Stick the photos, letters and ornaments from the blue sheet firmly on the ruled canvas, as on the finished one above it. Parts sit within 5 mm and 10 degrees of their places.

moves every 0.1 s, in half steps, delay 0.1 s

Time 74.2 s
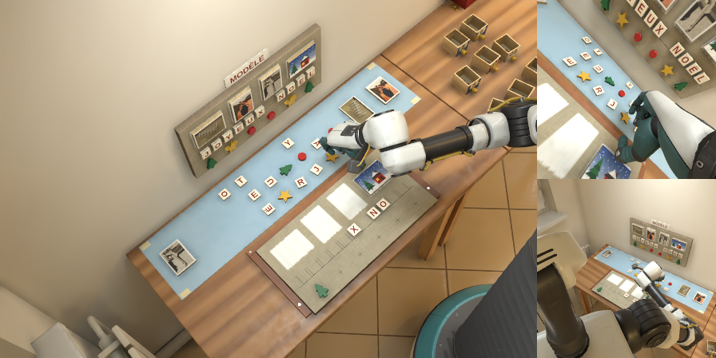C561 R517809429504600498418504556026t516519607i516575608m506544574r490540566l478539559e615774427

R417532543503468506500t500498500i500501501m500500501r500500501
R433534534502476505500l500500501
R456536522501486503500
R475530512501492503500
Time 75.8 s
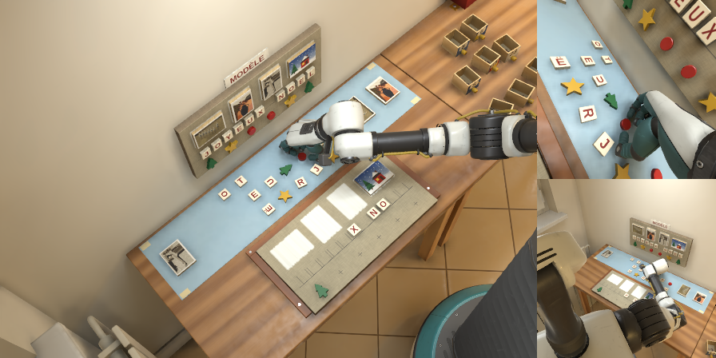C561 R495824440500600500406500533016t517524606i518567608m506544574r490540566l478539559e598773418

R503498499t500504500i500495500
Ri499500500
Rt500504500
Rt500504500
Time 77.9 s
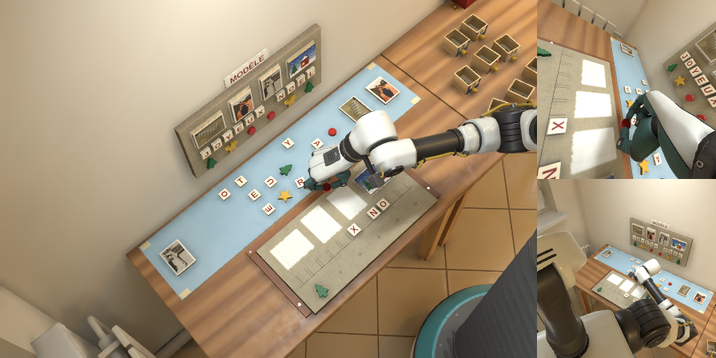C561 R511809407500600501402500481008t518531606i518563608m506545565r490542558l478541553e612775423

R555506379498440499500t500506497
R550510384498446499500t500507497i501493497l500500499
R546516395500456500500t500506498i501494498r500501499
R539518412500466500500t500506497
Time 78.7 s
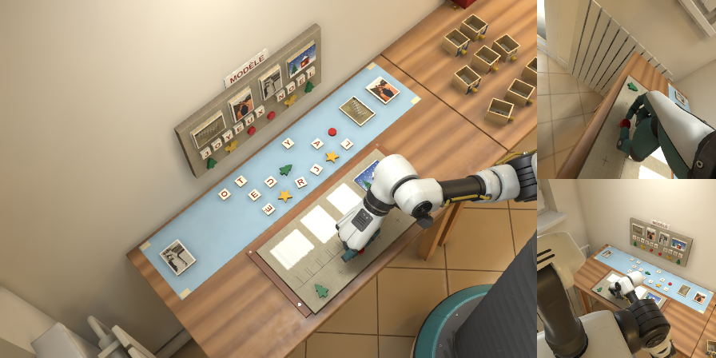C561 R526815372500600500425500434008t518531606i518563608m506545564r490543557l478541551e618788401

Rt500503499m500500502r500499502
hold
hold
R503510499
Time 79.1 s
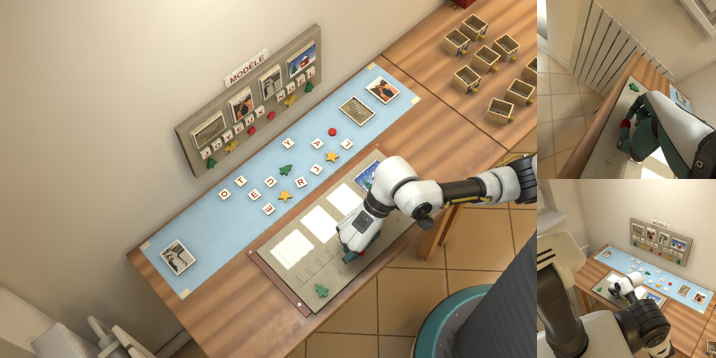C561 R526816372500600500425500434008t518531606i518563608m506544566r490542559l479541553e619788399

R503520499
R503520499
R501510498500498500500
R501504498
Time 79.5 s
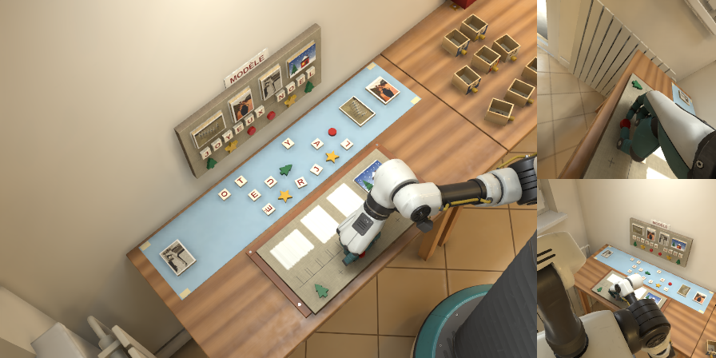C561 R527819372500600500425500434008t518531606i518563608m506544566r490542559l479541553e620788399

hold
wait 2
Rt500502499i500498499
R501496498t500499500i500499500
Rt500498500i500502500
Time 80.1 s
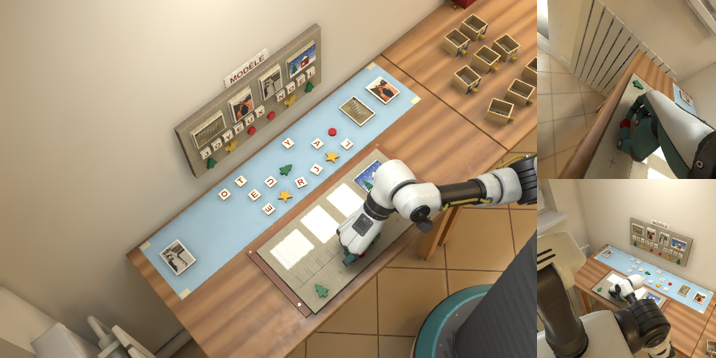C561 R527820372500600500426500433008t518531606i518563608m506544566r490542559l479541553e620788399

Rt500495502i500504500
Rt500497500m500500502r500500501l500499501
Rm500499505r500498503l500500503
Rm500499505r500498504l500500503
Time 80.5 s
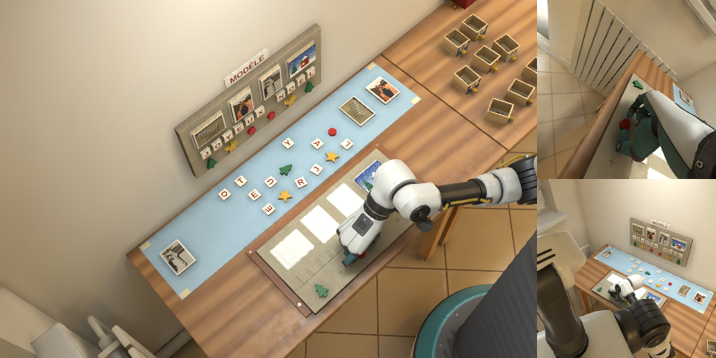C561 R527820372500600500426500433014t518527607i518567608m506544567r490542560l478540554e620788399

Rm500499505l500500503
R501494498501500498500r500500502
R503486499506500494500m500500502r500500502l500500502
R507484504507500492500r500500502
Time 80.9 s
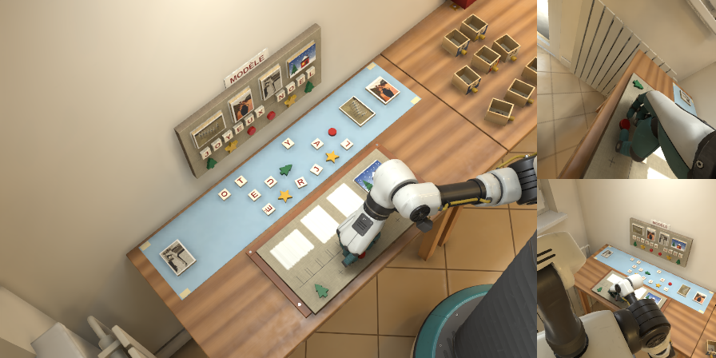C561 R527819372501600500426501433013t518527606i518567608m506543573r490540563l478540557e620788399

R517488514508500493500r500500502
R520494518506500494500m500500501l500499501
R514498512505500496500
R505502503l501499501
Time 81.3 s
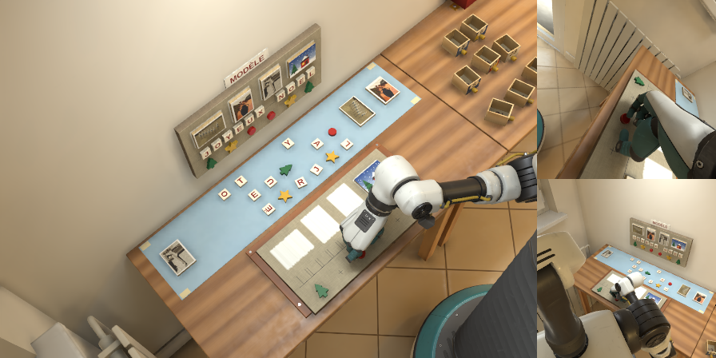C561 R530818375506600505426507433013t518527606i518567608m506543574r490540566l478540559e619788400

R501508498
R499510497
R499512497
R501512498i499501500
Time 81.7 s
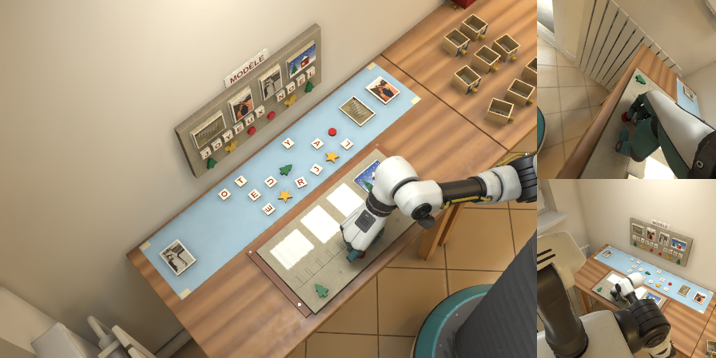C561 R530819375506600505426508433012t518527606i518566607m506543574r490540566l479539559e619788400

R503512499i499502501
R504506500i499503502
R504500500i499503503
R503494499i499504503
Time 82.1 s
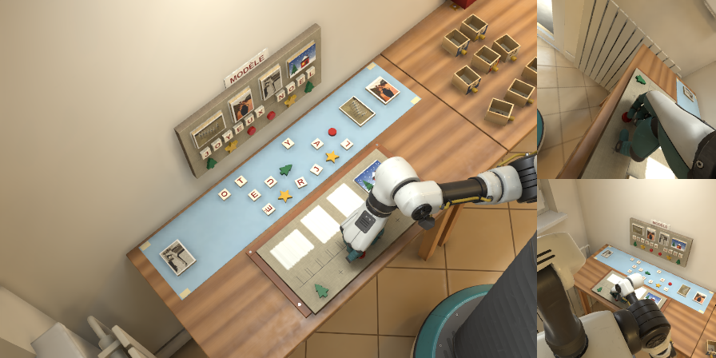C561 R530819375505600505426507433012t518527606i518566606m506543574r490540566l479539559e620788400

R503488499i499503503
R501486498
hold
Ri500499499
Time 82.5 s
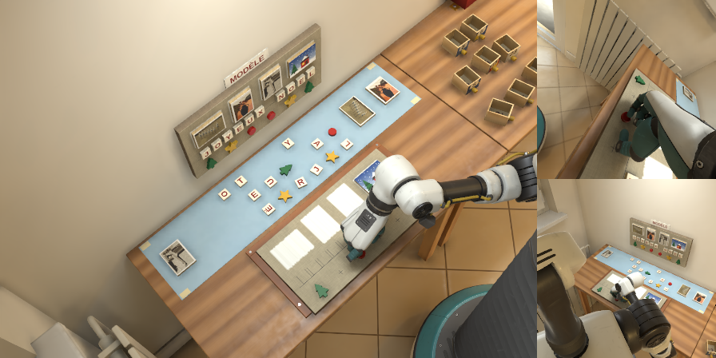C561 R530818375506600505426508433014t518527606i517569609m506543574r490540566l479539559e619788400

R501496498
hold
Rt499494500i500505499
R501490498t499492500i499506499
R499482502
R493472512
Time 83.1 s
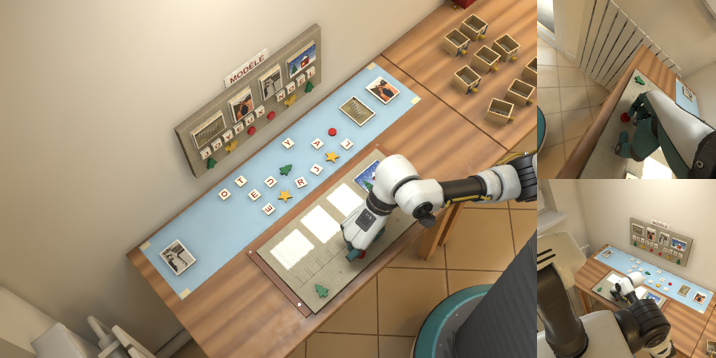C561 R530817375506600505426508433020t517522606i517572607m506543574r490540566l479539559e619788400

R486466529
R479462559499500502500
R478464586
R479474609497502501500
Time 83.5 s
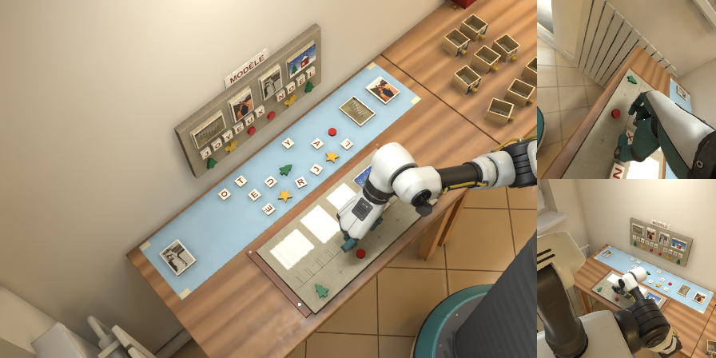C561 R527811381506600505426508433024t517519606i516574607m506543574r490540566l479539559e616784410

R483484618496502503500
R485492624
R486498625497500505500
R488504626497500505500
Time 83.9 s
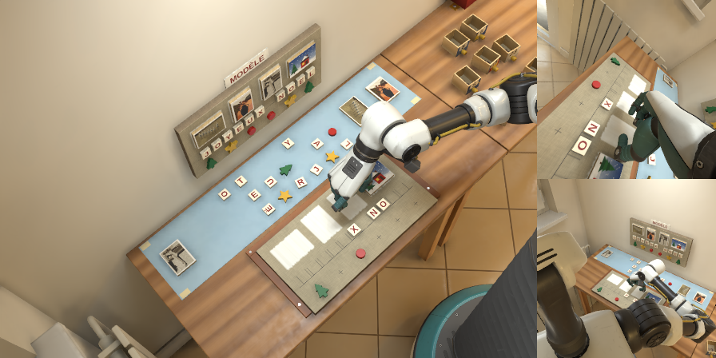C561 R524808405505600503425506434024t517519606i516574607m506543574r490540566l479539559e616762439

R493510626497502505500
R496518623498502504500
R499524618498502504500
R504528600
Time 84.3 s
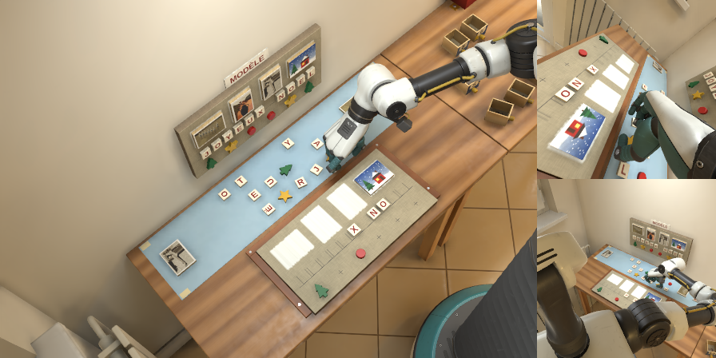C561 R522811431502600501425502434024t517519606i516574607m506543574r490540566l479539559e615742452

R510532578499500502500
R516534545
R517530519
R512518502
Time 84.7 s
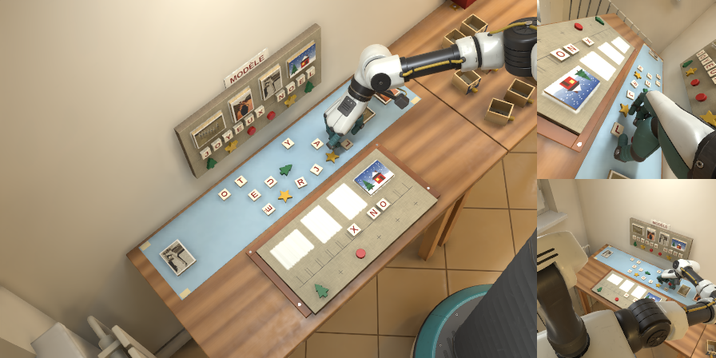C561 R523817447500600500424500435024t517519606i516574607m506543574r490540566l479539559e614743451

hold
hold
hold
R499508497t500505500i500495500
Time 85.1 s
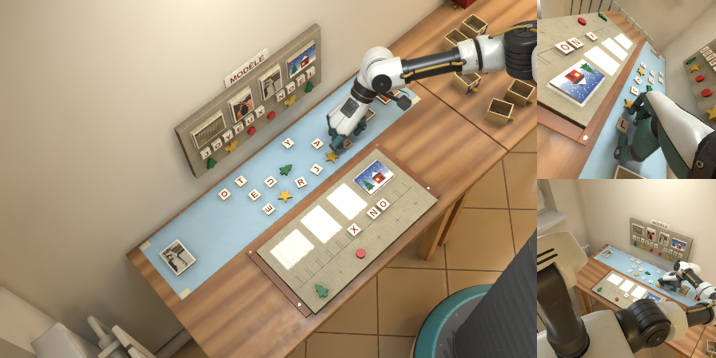C561 R524820448500600500424500435024t517519606i516574607m506543574r490540566l479539559e615744451

R499518497
R500518496t500504500
R500510496i500495500
R499504497t500502500
